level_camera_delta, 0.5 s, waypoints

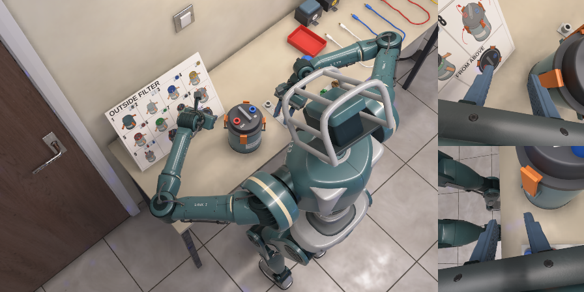R 163 1508 847, -34 83 -45, -76 4 65, 37. L -113 1492 855, 25 78 57, 91 1 -42, 50. Base. Camera 1655, -4 90 44, 100 5 0

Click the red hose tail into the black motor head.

R502515574508587492499 L482404469496495514480 B500500500
